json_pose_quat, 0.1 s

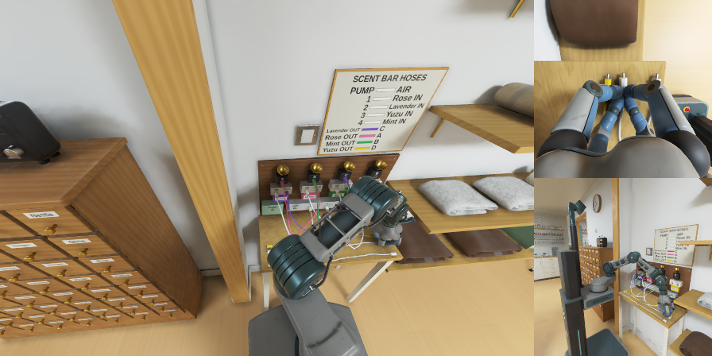R 409 -439 22, -1 -26 -97, -69 70 -18, 7, tips 0 -14 157, 15 0 157, 0 12 159, -9 0 159. Base. Camera 24 153 808, 75 -8 -66, -11 -99 0
{"arm": {"position": [0.409, -0.439, 0.022], "rotation": [0.051, 0.370, -0.920, 0.119], "gripper": 0.007, "thumb": [0.000, -0.014, 0.157], "index": [0.015, 0.000, 0.157], "middle": [0.000, 0.012, 0.159], "ring": [-0.009, 0.000, 0.159]}, "base": [0.000, 0.000, 0.000]}

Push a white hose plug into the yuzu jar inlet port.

{"arm": {"position": [0.407, -0.436, 0.032], "rotation": [0.060, 0.377, -0.914, 0.141], "gripper": 0.000, "thumb": [0.000, -0.002, 0.151], "index": [-0.002, 0.000, 0.148], "middle": [0.000, -0.010, 0.146], "ring": [0.011, 0.000, 0.147]}}
